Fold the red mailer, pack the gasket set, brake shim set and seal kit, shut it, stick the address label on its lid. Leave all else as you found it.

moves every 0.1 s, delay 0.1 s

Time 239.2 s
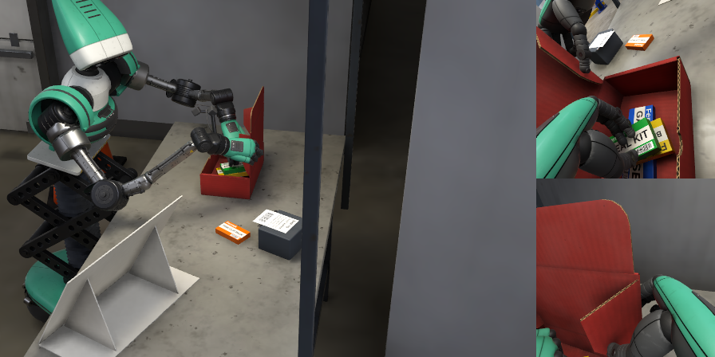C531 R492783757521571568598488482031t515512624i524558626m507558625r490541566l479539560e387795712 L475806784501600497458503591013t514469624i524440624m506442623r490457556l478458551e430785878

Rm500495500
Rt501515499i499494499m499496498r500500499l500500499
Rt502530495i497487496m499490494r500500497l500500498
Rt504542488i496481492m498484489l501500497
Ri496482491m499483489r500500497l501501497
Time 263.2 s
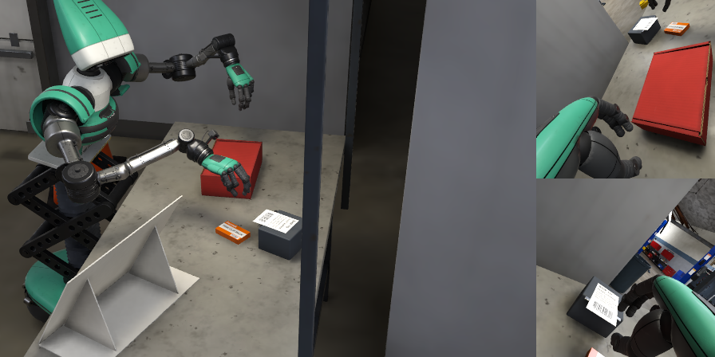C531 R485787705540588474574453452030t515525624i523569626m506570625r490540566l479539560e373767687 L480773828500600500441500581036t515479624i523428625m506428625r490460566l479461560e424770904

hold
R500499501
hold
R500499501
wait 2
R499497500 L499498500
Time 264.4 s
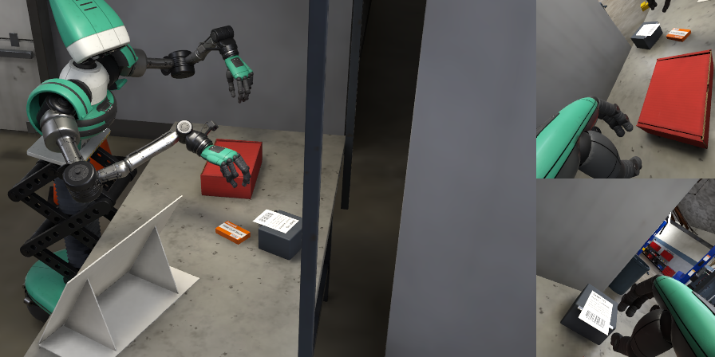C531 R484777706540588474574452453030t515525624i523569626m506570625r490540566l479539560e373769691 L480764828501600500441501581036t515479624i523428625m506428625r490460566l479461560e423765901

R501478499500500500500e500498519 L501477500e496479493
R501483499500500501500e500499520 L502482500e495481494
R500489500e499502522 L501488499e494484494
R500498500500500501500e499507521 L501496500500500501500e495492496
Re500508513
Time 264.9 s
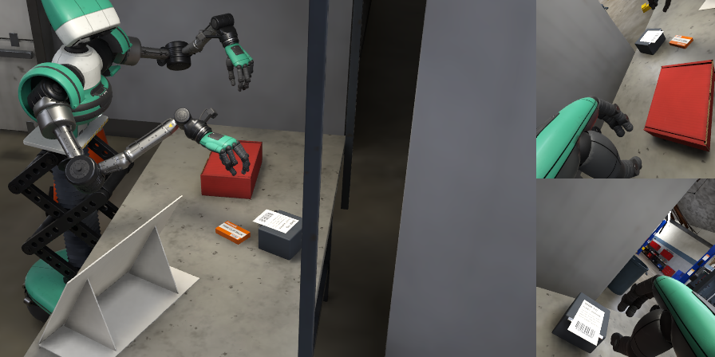C531 R485768706540588475574453452030t515525624i523569626m506570625r490540566l479539560e373769701 L480754828501600500441500581036t515479624i523428625m506428625r490460566l479461560e421755898

hold
hold
hold
hold
R504521498495500492500t500501500i500499500m500499500
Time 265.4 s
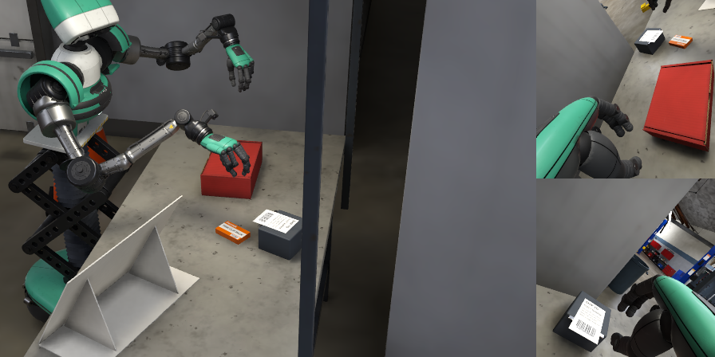C531 R485769705539588475574453452030t515525624i523569626m506570625r490540566l479539560e373771704 L480755828500600500441500581036t515479624i523428625m506428625r490460566l479461560e420755897

R510544496490500484500t501511498i500494499m500495499r500500499l500500499
R512560496487500480500t500502500i500497500m500498500
R513557496487500479500t501507499i500496499m500496499e482527517
R514553496487499481500t502517495i499491498m500491497r500501498l501500498
R515546495488499483500t500502500i500498500m500498500r500501500l501500500
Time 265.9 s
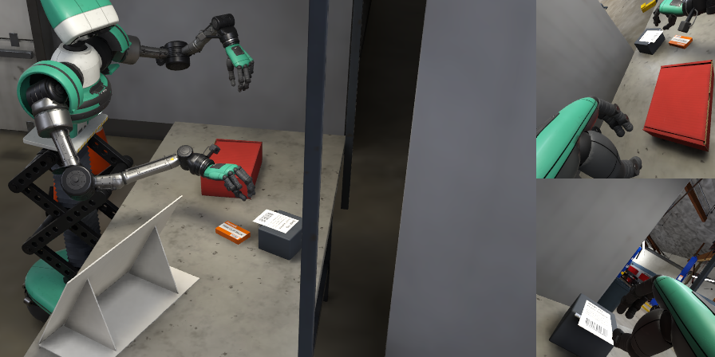C531 R491790703561569461558427462018t516532623i523564625m506565625r490540565l478539559e365781708 L480755828500600500441500581036t515479624i523428625m506428625r490460566l479461560e420755897

R517531494492499487500t499493502i500503501m500502501r500500501l500500501
R518516492495499491500i501506501
R519504489496499494500
R517503489497500495500
R511501493498500497500
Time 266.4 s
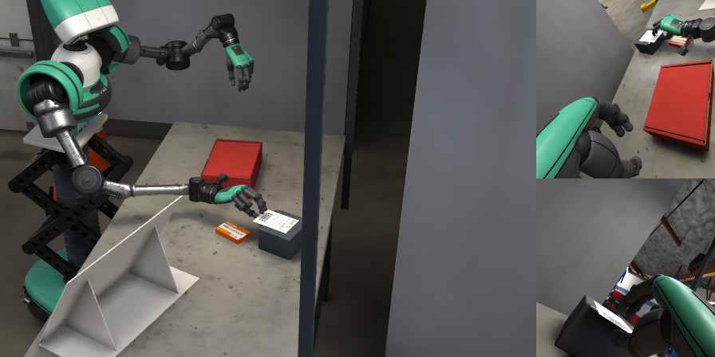C531 R500800698572552454544414473021t515529625i524565625m506565625r490540566l478539560e370785717 L480755828500600500441500581036t515479624i523428625m506428625r490460566l479461560e420755897

hold
hold
hold
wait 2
R500500498
hold
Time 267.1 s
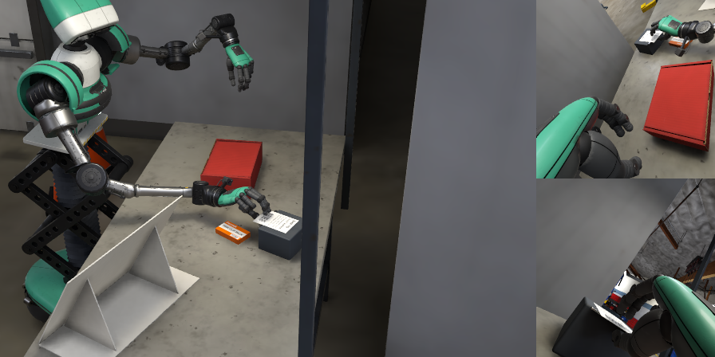C531 R502800697573550454542413474022t515529625i524566625m506565625r490540566l478539560e373784718 L480755828500600500441500581036t515479624i523428625m506428625r490460566l479461560e420755897

hold
hold
Rt500507499i500496500m500496500
Rt500507499
Rt500506500i500496500m500496500
Ri500496500m500496500
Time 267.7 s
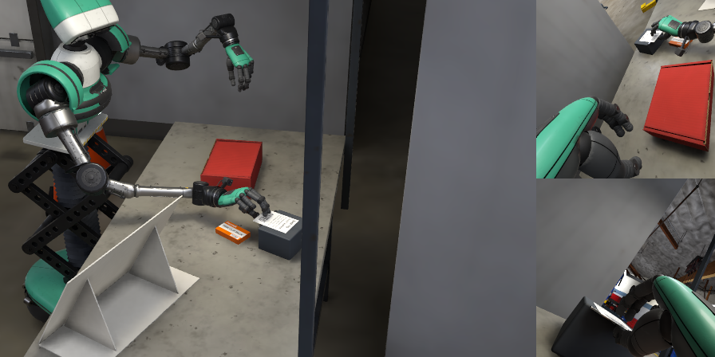C531 R502800696573550454542413474012t515534624i524562625m506562625r490540566l478539560e373784718 L480755828500600500441500581036t515479624i523428625m506428625r490460566l479461560e420755897

Rt500503500i500496500m500496500
Rt500504500i500495500m500496500
Rt500504500i500495500m500495500
Rt500504500i500495500m500496500
Rt500504500i500495500m500495500
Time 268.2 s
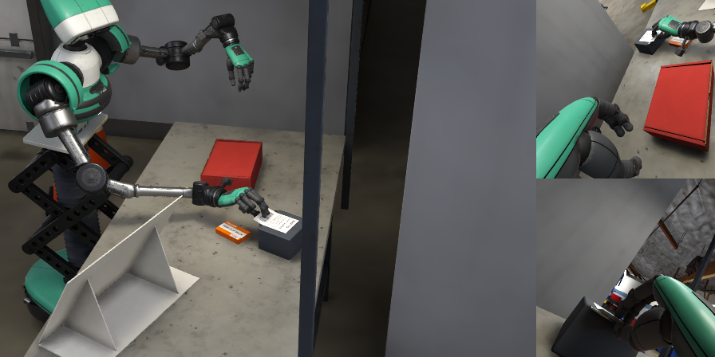C531 R502800696573550454542413474001t515539624i524555625m506555625r490540566l478539560e373784718 L480755828500600500441500581036t515479624i523428625m506428625r490460566l479461560e420755897

Rt500502499i499499499m500499499
Rt501510496i498496498m500496498r500500498l501500498
Rt502517493i498493497m499493496r500500497
Rt502518492i498491496m499491495r500500497l501500497
Rt502517493r500500497
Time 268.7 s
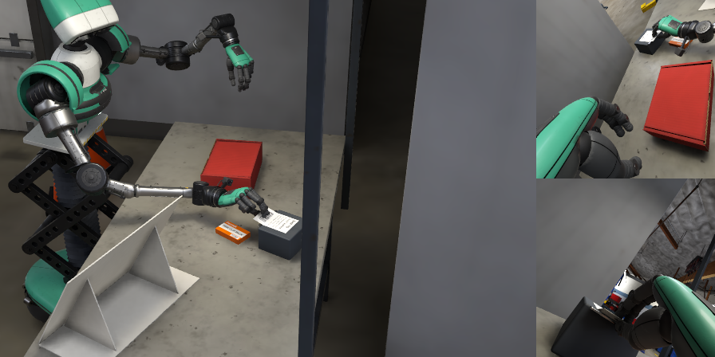C531 R502800696573550454542413474000t515542624i524554625m506554625r490540564l479539558e373784718 L480755828500600500441500581036t515479624i523428625m506428625r490460566l479461560e420755897

Ri498491496r500500497l501500498
Rr500500497l500500498
Rr500500497l500500498
hold
R497498502r500501497l500501498
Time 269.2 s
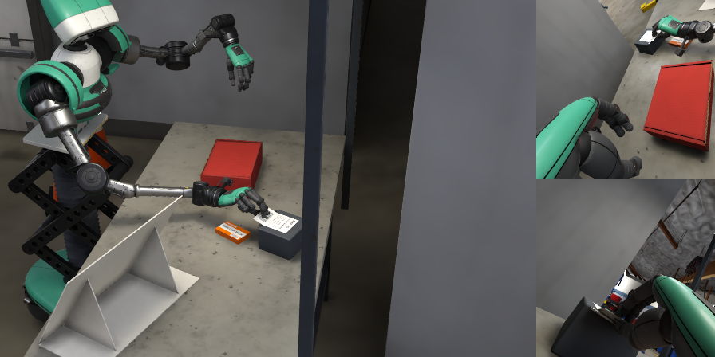C531 R502800696573550454542413474000t515542623i524554625m506554625r490540560l479539554e373784718 L480755828500600500441500581036t515479624i523428625m506428625r490460566l479461560e420755897

R494496503
R492494505
R492494504r499501499l500501498
R495496503
hold
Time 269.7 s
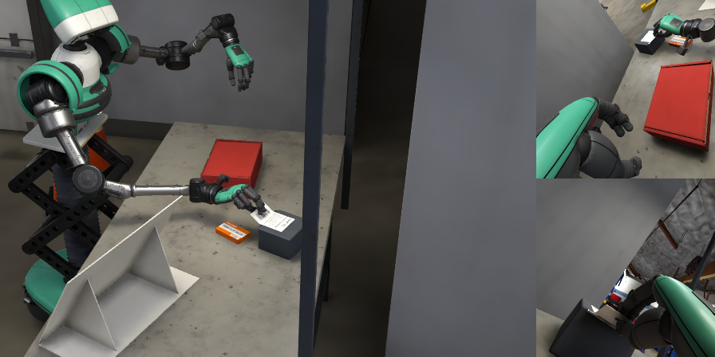C531 R500799698573550454542413474000t515543623i524554625m506553624r490541557l478541552e370785717 L480755828500600500441500581036t515479624i523428625m506428625r490460566l479461560e420755897

Rt501515494r500501499l500501499
hold
hold
hold
R493492505499500498500t501513495i498493498m500493497r500501500
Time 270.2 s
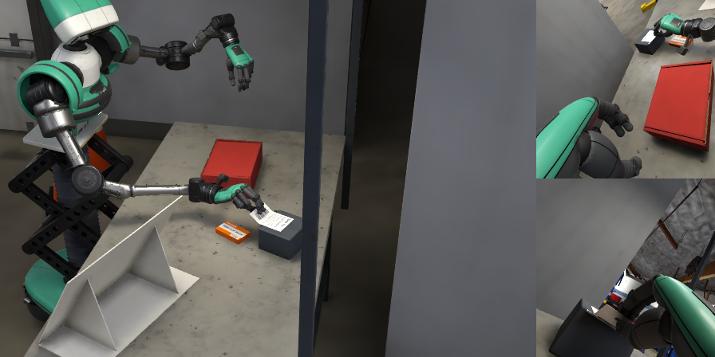C531 R499798698573550454542413474000t515543623i523553625m506553624r490542556l478542550e370785717 L480755828500600500441500581036t515479624i523428625m506428625r490460566l479461560e420755897

R485484509t500509496i499495498m500495497
R480479512498500497500t500506498i499496499m500496499
R481476511498500497500t500505499m500497499e484501490
R484471510498500496500t500504499i500497499e488498490
R488464507498500496500t500504499m500498499l501500501e492496490
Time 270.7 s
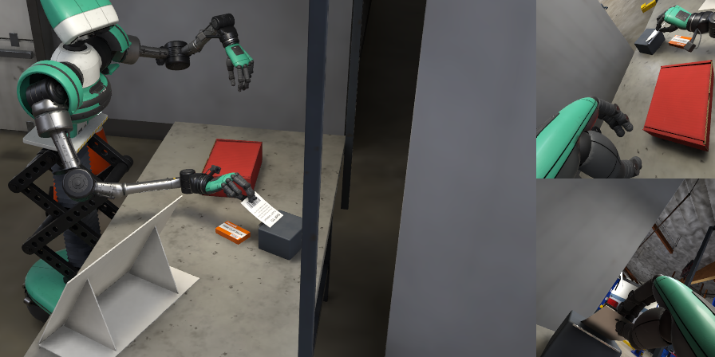C531 R492789703575546453539411476000t515542624i523553625m506553625r490543556l478542550e363786714 L480755828500600500441500581036t515479624i523428625m506428625r490460566l479461560e420755897

R493457504498500496500t500503499i500498499r500500501
R496457502498500497500r500499502l501499502
R498470501498500498500t499503499i499499500
Rr500499502l500499502
Rt499502499m500499499
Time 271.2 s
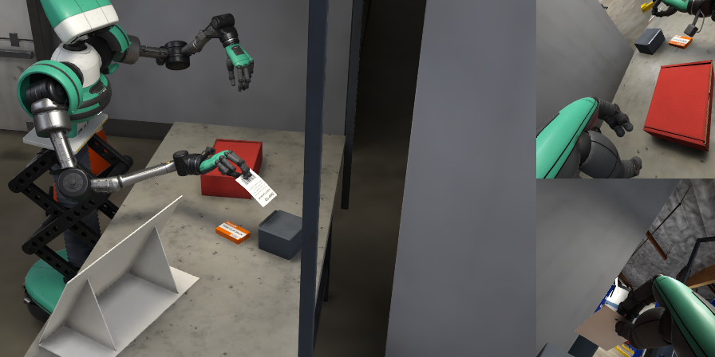C531 R489772705578540452534409479000t515541624i524554625m506553625r490542558l479541552e361784710 L480755828500600500441500581036t515479624i523428625m506428625r490460566l479461560e420755897

Ri500498499
Rt500502499r500500501
Rl501500501
hold
Ri500499500
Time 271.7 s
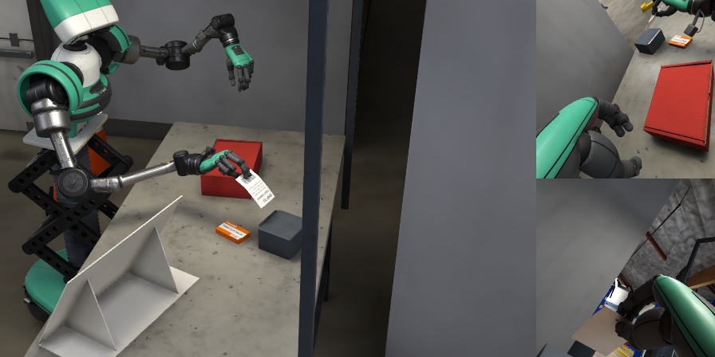C531 R489772705578540451534408479000t515541624i524553625m507554625r490542560l479541554e361784710 L480755828500600500441500581036t515479624i523428625m506428625r490460566l479461560e420755897

hold
hold
R494500523500497500500 L503505494500502500500
R488500546500493499500 L506510488500505500500
R485500559500491499500e492508506 L507513485500507500500
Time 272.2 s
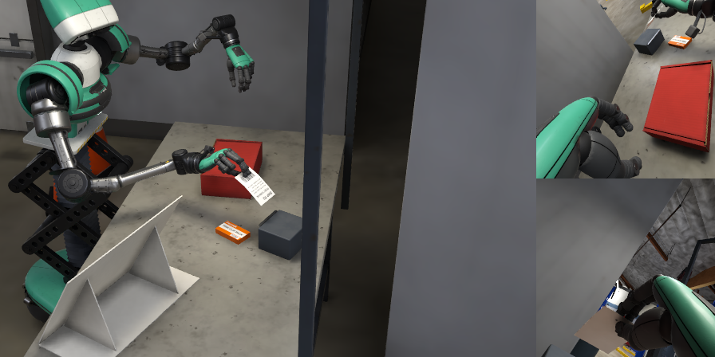C531 R488772710579540454535408480000t515541624i524553625m507554625r490542560l479541554e361784710 L481756826500600500443500582036t515479624i523428625m506428625r490460566l479461560e420755897

R485500557500490499500 L507513485500507499500
R485500557499490499500 L507513485500507499500
R485501558499490499500 L507513485500507500500
R485500558500491499500e499509512 L507513485500507500500
R485501557500491500500 L507513485500507499500
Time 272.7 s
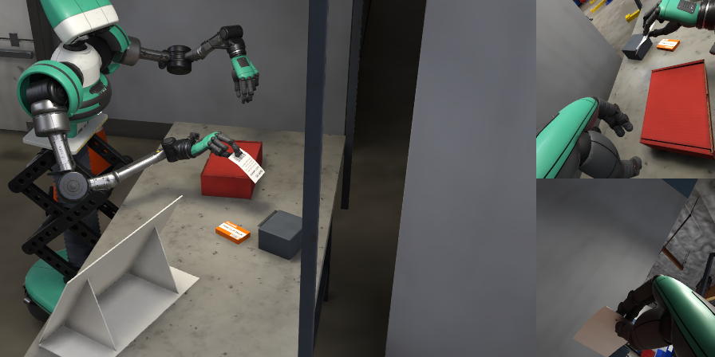C531 R481772740586538467536408486000t515541624i524553625m507554625r490542560l479541554e358789715 L485763819500600500454500589036t515479624i523428625m506428625r490460566l479461560e423757891

R486500557500490499500 L507513485500508499500
R485500557500490499500 L507512485500507500500
R485501558500490499500e502507516 L507513484500507500500
R486503555499491499500 L507512485500507499500
R493512540499493499500 L506513485500507499500
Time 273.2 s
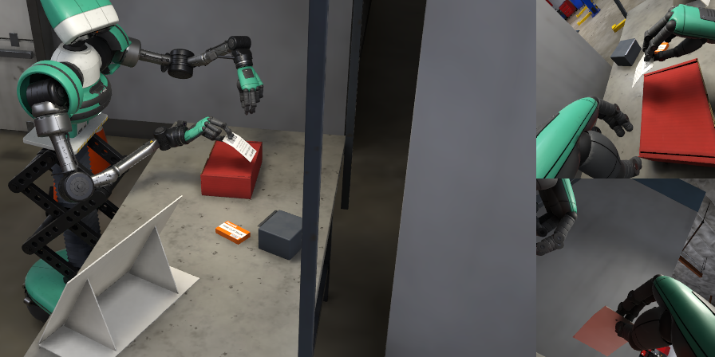C531 R473773770591537482536407492000t515541624i524553625m507554625r490542560l479541554e358794723 L488770811500600500465500594036t515479624i523428625m506428625r490460566l479461560e425758883

R499521523500495500500 L506512486500507500500
R502517508 L504508491
R501507502 L502503496
L500500500499500499500
hold
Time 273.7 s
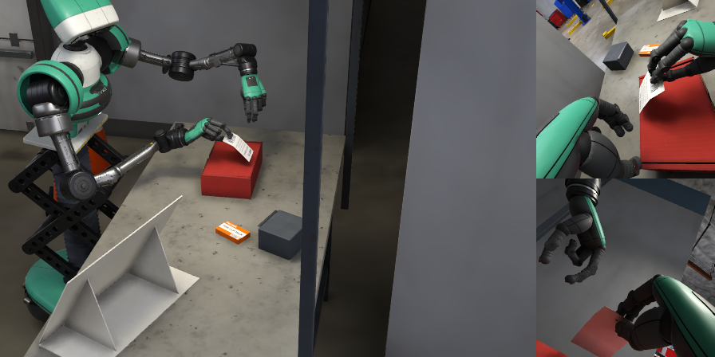C531 R473779778592537487536407494000t515541624i524553625m507554625r490542560l479541554e358795727 L491774806500600501473499596036t515479624i523428625m506428625r490460566l479461560e427758878

hold
R496508500 L497507482500502500500
R493517500 L495515465500503500500
R491522500 L493520454501504500500
R490521500500500501500 L494519455500504500500
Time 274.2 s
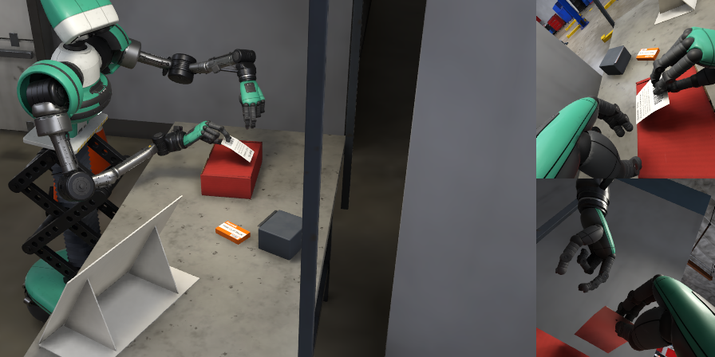C531 R471783779592537487537407495000t515541624i524553625m507554625r490542560l479541554e357796727 L489778798500600500475500597036t515479624i523428625m506428625r490460566l479461560e427759874

R489520502500500502500 L494518455500505500500
R488519502500500504500 L494520458500504500500
R489518502501500506500e492501498 L492526467500503499500
R490517501501500508500e493501498 L492532478499502499500
R494512501501500506500 L494523489
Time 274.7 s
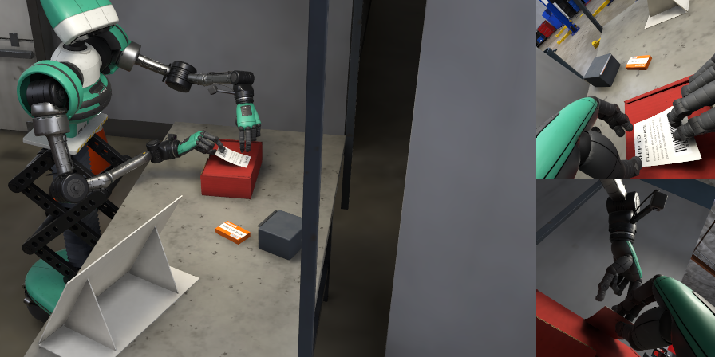C531 R465793779589543487542410494000t515541624i524553625m507554625r490542560l479541554e352797726 L486789778500600501482499598036t515479624i523428625m506428625r490460566l479461560e428760860

hold
L500500500
L500500501500500500500
Rt501502499
L500502500
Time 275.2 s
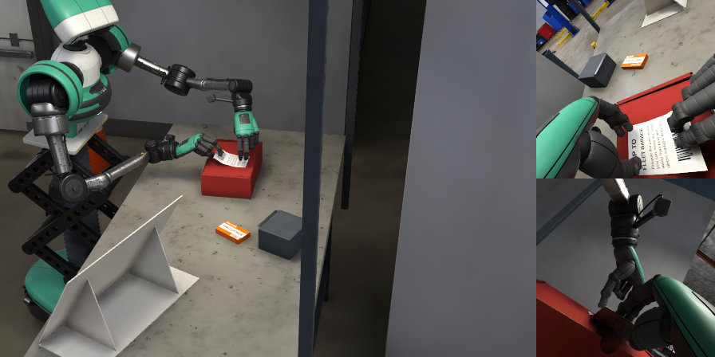C531 R464796780588546487546411493000t515541624i524553625m507554625r490542560l479541554e350797726 L485794776500600500483500598036t515479624i523428625m506428625r490460566l479461560e426763859

L500508500
L500513500
L500514500
L500514500
L500514501
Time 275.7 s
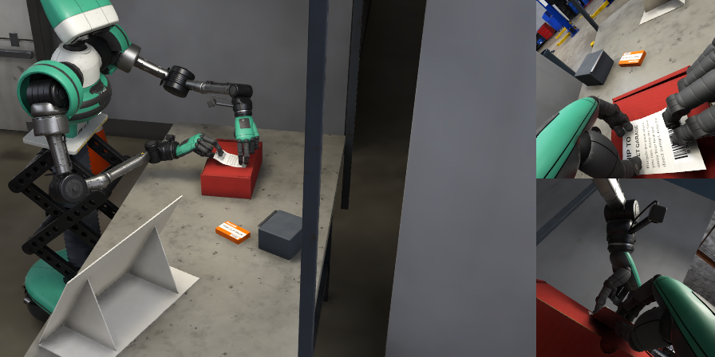C531 R464795780588546487546411493000t515540624i524553625m507553624r490542560l479541554e350797726 L485798776501600500483500599036t515479624i523428625m506428625r490460566l479461560e425765858

L500516501
hold
Lt500499501
Lt500497500i500501500m500501500
Lt500491499i500504500m500503500r500500498l500500498
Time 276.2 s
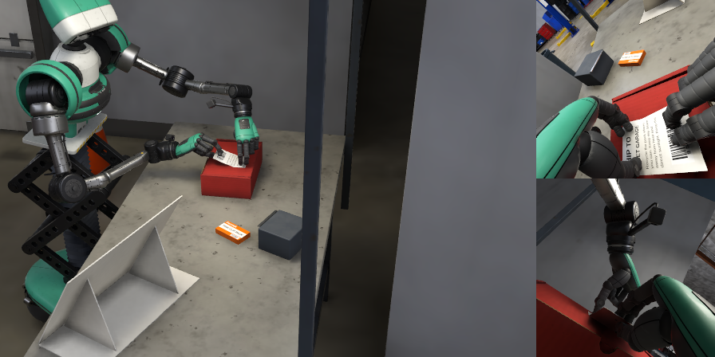C531 R464795780588546487546411493000t515540624i524553625m507553624r490542560l479541554e351797726 L485798776501600500483500599036t515480624i523428625m506428625r490460566l479461560e425765858

Lt501487498i500506499m500505499r500500497
Rt500501500i500499500m500499500 Lm500505499r500500497l501500497
Rt500499500i500501500m500501500 Lt500489498i500505499m500502499r500500497
Rt500499500i500502500m500502500 L500515500t500492499i499500500m500499500r500500497l501499497
Rt501498500i500503500m500503500 Lt500495500i500498501m500498501r500500497
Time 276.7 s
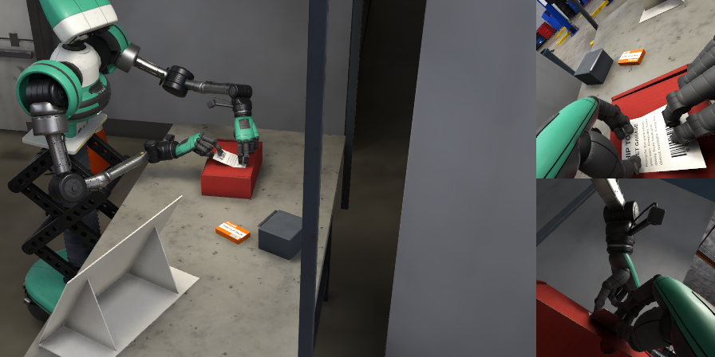C531 R464795780588546487546411493000t515539624i524554625m507554625r490542560l479541554e351797726 L485799776501600500483500598029t515477623i524433624m506433624r490460562l479461556e425765858

Rt501497500i500503500m500503500 Lt500497500i500497501m500497501l500500498
Rt501495500i500506500m500505500r500500501l500500501 Lr499499499l500499499
Rt500494500r500500502 Lt500498501i501496501m500497501r499499500l500500501
Rt500494500m500504501l500500503 Lt500499501r500499502
Rr500500502l500500502 Li500495501l500501502
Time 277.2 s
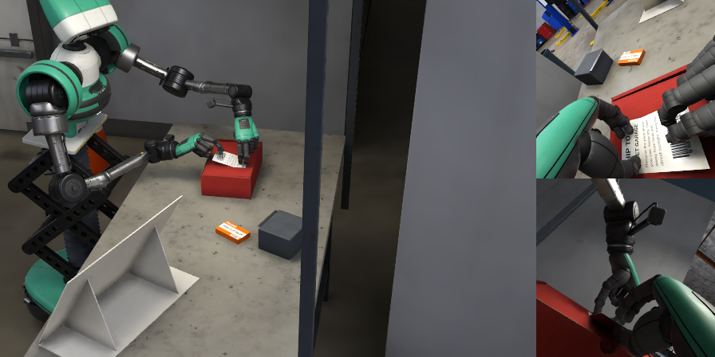C531 R464795780588546487546411493013t515532624i524561625m507560625r490542561l479541555e351797726 L485799776501600500483500599031t515478624i523433625m506431624r490459560l479460555e425765858

Rt500497500r500500502 Lt500499500r500500502l500501502
Rt500499500r500500502l500500502 Lt500499500r500500502
Rr500500502 Ll500500502
Rl500499501 Lm500498501r500500502
Rt500501500r500499501l500499501
hold
Rt499501500r500499501
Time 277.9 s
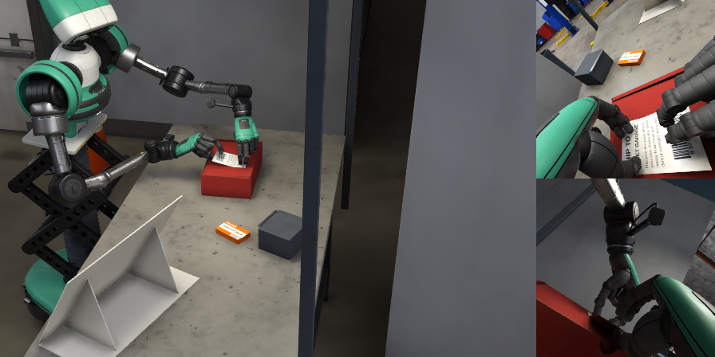C531 R464795780588546487546411493017t515529624i524561625m507561625r490541565l478540559e351797726 L485799776501600500483500599033t515478624i523432625m506430624r490459564l478461558e425765858

Rt499501500 Lt500499501
R503502499t499501500
R504502498
Rt500501500
Li501498500
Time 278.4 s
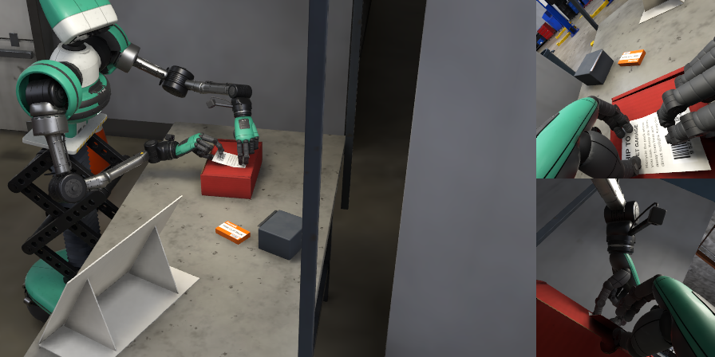C531 R464795780588546488546411493015t515531624i524561625m507561625r490540566l478539559e351797726 L485798776501600500483500599033t515478624i523430625m506430625r490459564l478461558e425765858

hold
Rt499500500
R501501499
R499501500
R496502500
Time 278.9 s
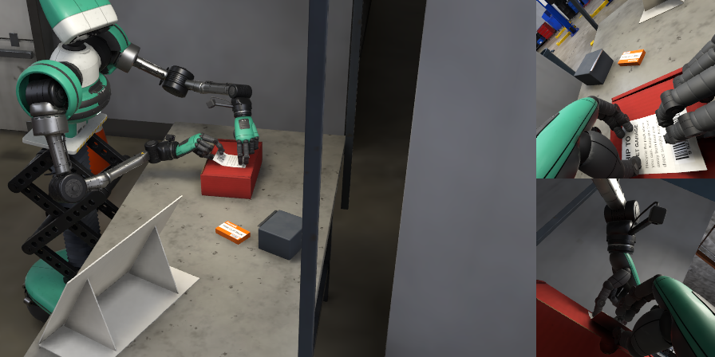C531 R464795780588546487546411493014t516532624i524561625m507561625r490540566l478539559e351797726 L485798776501600500483500598034t515478624i524429625m506430625r490459564l478461558e425765858

R493502500
R490502501
R490502501
R491502501
Rt500498501
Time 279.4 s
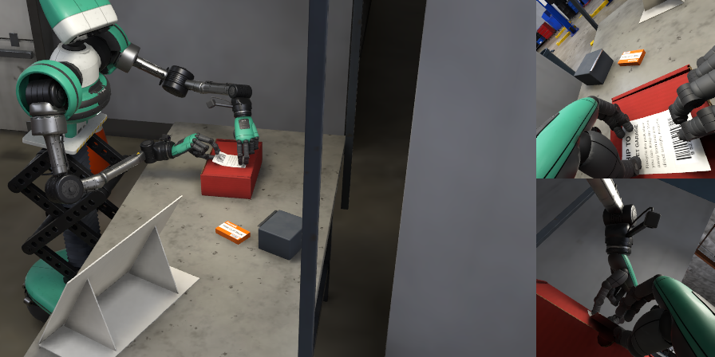C531 R460796780588546487546411493013t515533624i524561625m507561625r490540566l478539559e348797725 L485798776501600500483500598034t515478624i524429625m506430625r490459564l478461558e425765858

R500501500
Rt500498501
Rt500498500
hold
Rt501497500
hold
R502502500
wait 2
R501504500
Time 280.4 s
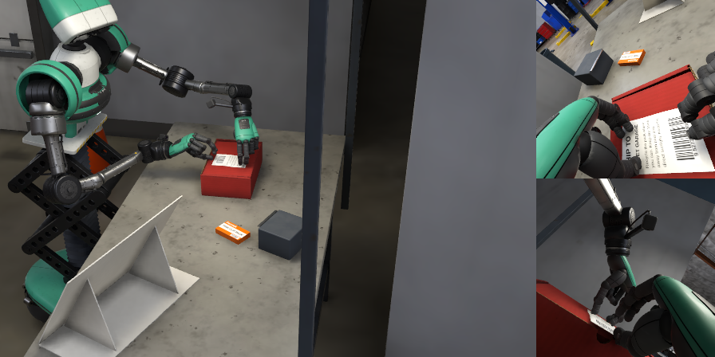C531 R458796780588546487546411493014t515532624i524561625m507561625r490540566l478539559e347797725 L485798776501600500483500598034t515478624i524429625m506430625r490459564l478461558e425765858

R499504500
R497503501t501496501
R497501500t501494501
R498501500
Rt500493501
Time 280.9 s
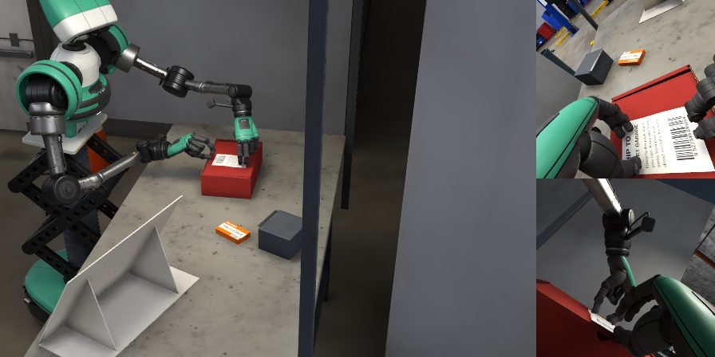C531 R457796781588546488546411493013t516533624i524561625m507561625r490540566l478539559e346797725 L485798776501600500483500598034t515478624i524429625m506430625r490459564l478461558e425765858

hold
Rt500493502
R502502499
hold
R501504499t500493501
R499504499t499493501
R498503500t499492501
R498501500
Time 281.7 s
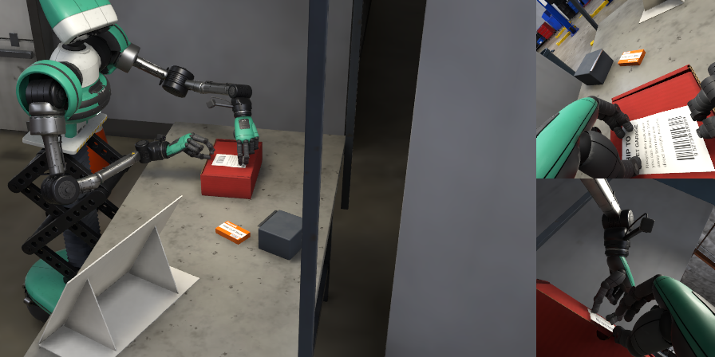C531 R456796781588546488546411493012t516534624i524561625m507561625r490540566l478539559e345797725 L485798776501600500483500598034t515478624i524429625m506430625r490459564l478461558e425765858

Rt499491502
Rt499491502
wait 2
R500504499t499491501
R499505499
R497504500
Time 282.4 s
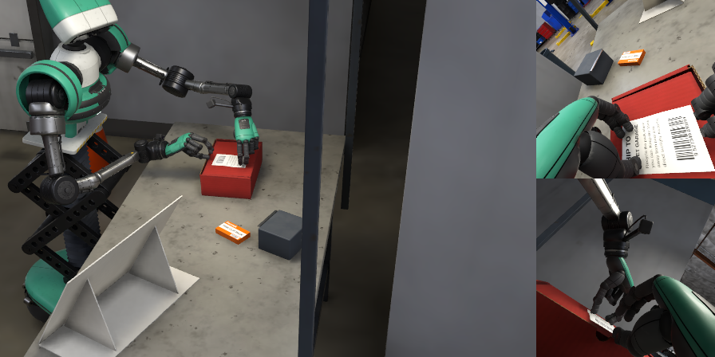C531 R455796781588546488545411493013t515533624i524561625m507561625r490540566l478539559e345797725 L485798776501600500483500598034t515478624i524429625m506430625r490459564l478461558e425765858

R497502500
R498501500t498489502
Rt498488502
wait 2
R502500499t498488502
R505497498
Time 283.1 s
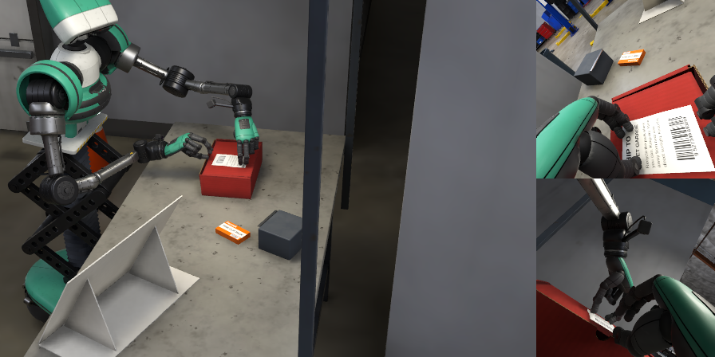C531 R454796781588546487545411493013t515533624i524561625m507561625r490540566l478539559e344797725 L485798776501600500483500599034t515478624i524429625m506430625r490459564l478461558e425765858

R506494498
R504493498
R501491499t497494500
R498490500t498498499
R499493500t500507499
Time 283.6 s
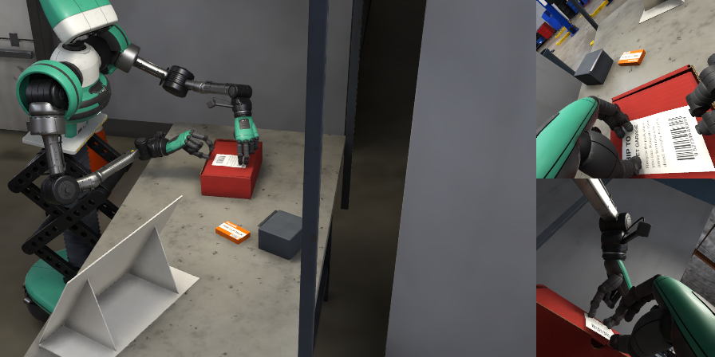C531 R455792781588546488546411493024t514522626i524561625m507561625r490540566l478539559e345797725 L485798776501600500483500599034t515478624i524429625m506430625r490459564l478461558e425765858

R501498499t502510499
hold
Rt501505499
hold
R501498489500501501500e500496492 L501514501
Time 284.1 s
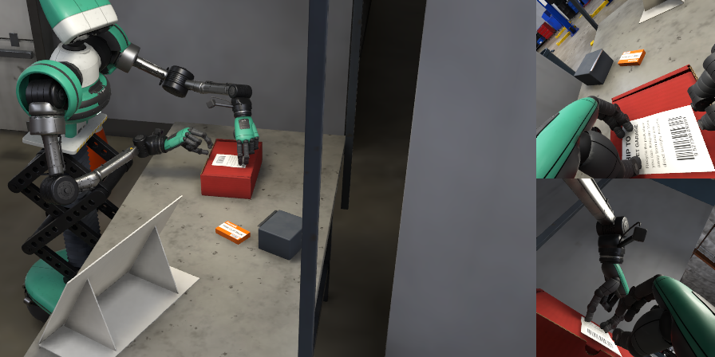C531 R455790781588546488546411493015t515531625i524561625m507561625r490540566l478539559e345797725 L485798776501600500483500598034t515478624i524429625m506430625r490459564l478461558e425765858

R500493471500503501500e495491480 L501511501
R500488454500505501500e490486471 L502508500
R500485445500506502500e487483469 L502506500
R500483441501507502500e487480469 L497505501
R500483440501508502500e488478470 L487505503l501500501
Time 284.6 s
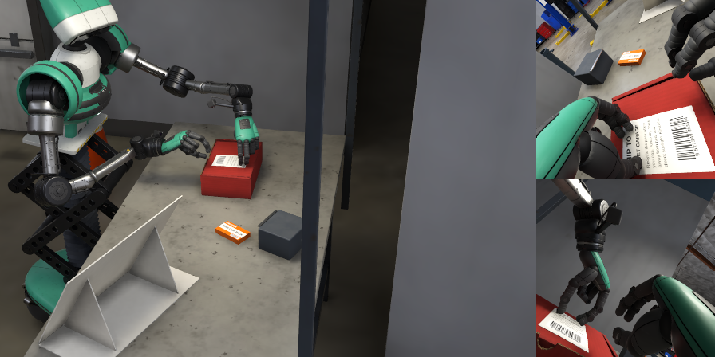C531 R454786765586548483547412491014t515532624i524561625m507561625r490540566l478539559e341792715 L485798776501600501483500599035t516479625i524429625m506430625r490459564l478461558e426764858

R500487453500507501500e491482477 L478505504
R500493476 L474506504t502501500
L478507504
R501500500 L487508503
L494508502
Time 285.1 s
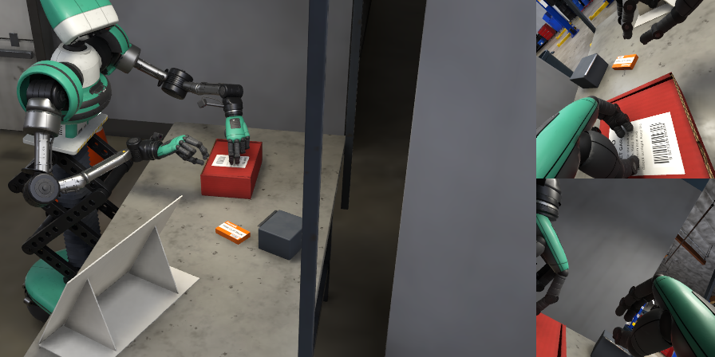C531 R454781746584549476547413486014t515532624i524561625m507561625r490540566l478539559e337785705 L476799777501600500483501599032t513476624i524429625m506429625r490459565l479461559e423769864

L496506501
R500501500 L491504502
L483504503
L476504504
L474504504
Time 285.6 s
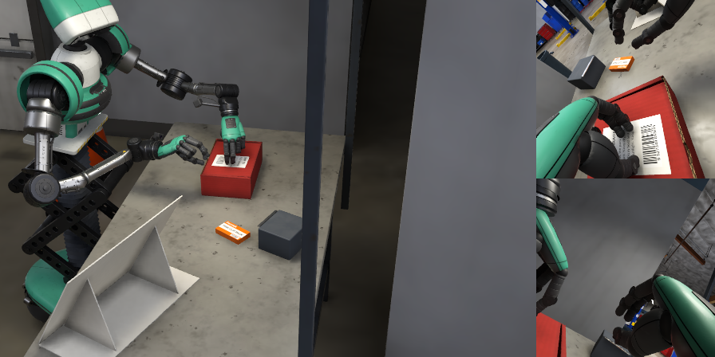C531 R454781746584549476547413486014t515532624i524561625m507561625r490540566l478539559e337785705 L472799778501600500483501599033t514477624i524429625m506429625r490459565l479461559e422771867

L479505503
L487507502
L494507501
hold
L498503501
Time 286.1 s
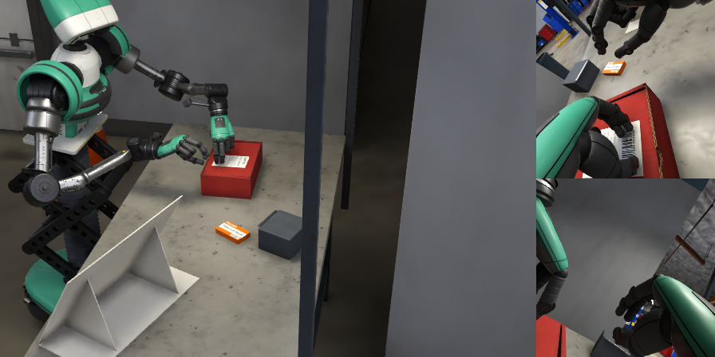C531 R454781747584549476547413486014t515532624i524561625m507561625r490540566l478539559e337785705 L464799779501600499483501599033t512476624i524429625m506429625r490459565l479461559e419774871

L498496501e503496502
L497481504500499501500
L495461510500497500500t501501500i500499500m500499500r500501501l500500501
L493455524500492500500t500501500
L493468531500489500500r500500501
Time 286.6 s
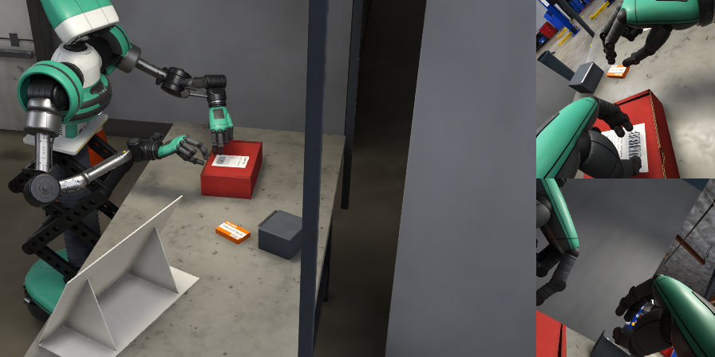C531 R454781746583549476547413486014t515532624i524561625m507561625r490540566l478539559e337785705 L463789782501600500480501598035t515478624i524428625m506428625r490460565l479461559e421771873

L496487522
L499498508
L501501500501500501500
L501500499
hold
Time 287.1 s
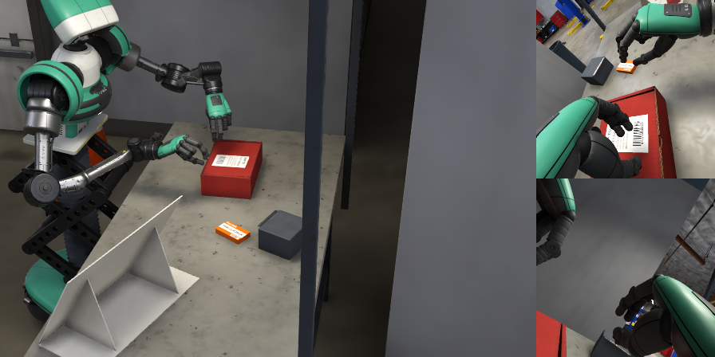C531 R454781746583549476547413486014t515532624i524561625m507561625r490540566l478539559e337785705 L462784789500600500472500596036t515478624i524428625m506428625r490460566l479461560e420770879

hold
R499499501 L498496511500497500500
R499499502 L497493523500492500500
L495487540500486500500
L493482551500482500500
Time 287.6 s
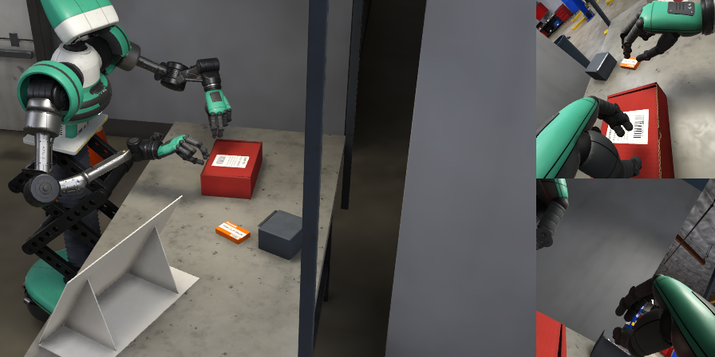C531 R454781747583549476547413486014t515532624i524561625m507561625r490540566l478539559e337785705 L461782795500600500465500594036t515478624i524428625m506428625r490460566l479461560e419770883

L492478557500480500500
R499500500 L492479554500481501500
L495486535500488501500
R499500500500500501500
hold
